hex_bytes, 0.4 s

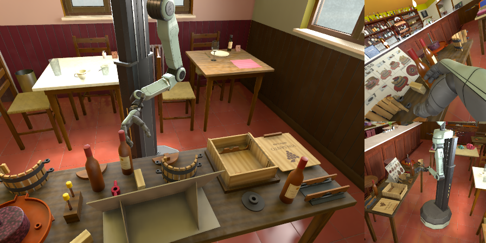R -195 676 828, 57 45 -68, -78 5 -62, 78, tips 20 7 149, 27 104 150, 5 105 150, -16 105 145. Base. Camera 810, 1 57 82, 100 -2 0

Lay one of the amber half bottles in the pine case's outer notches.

6EBBB36986B4A1D7F3520800800800800800800800800800800800800800800800
